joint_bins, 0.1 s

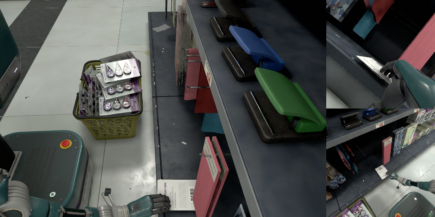R joints 3 12 -25 46 13 33 3, 498 -116 -5, 63 17 -75, 73 20 66, 85, tips 15 -3 124, 21 97 125, 4 97 125, -12 97 122, -27 96 107. Torso joints 258. Camera 481 -536 963, 6 71 -70, 100 -7 1

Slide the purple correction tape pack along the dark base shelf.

125 128 129 131 128 128 127 223 128 128 128 128 128 128 128 128 128 128 128 128 128 128 128 128
